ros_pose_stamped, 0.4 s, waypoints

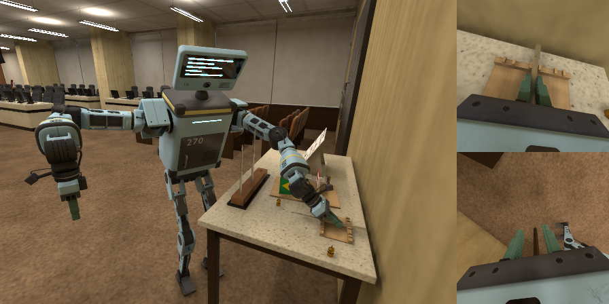R 357 -599 160, 0 0 -100, -100 -4 0, 38. L 766 276 22, 69 42 -59, 52 -85 1, 11. Base. Camera 1129 -535 568, -78 54 -31, 56 83 2
right_pose: {position: {x: 0.3566, y: -0.5994, z: 0.1595}, orientation: {x: -0.720, y: 0.694, z: -0.002, w: 0.001}}
right_gripper: {position: 0.0380}
left_pose: {position: {x: 0.7657, y: 0.2761, z: 0.0225}, orientation: {x: -0.859, y: -0.243, z: -0.435, w: 0.120}}
left_gripper: {position: 0.0110}
base: {forward: 0.0000, left: 0.0000, turn_left: 0.000}

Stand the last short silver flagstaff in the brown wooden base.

right_pose: {position: {x: 0.3566, y: -0.5994, z: 0.1596}, orientation: {x: -0.720, y: 0.694, z: -0.002, w: 0.001}}
left_pose: {position: {x: 0.7582, y: 0.2772, z: 0.0674}, orientation: {x: -0.863, y: -0.246, z: -0.425, w: 0.117}}
left_gripper: {position: 0.0074}
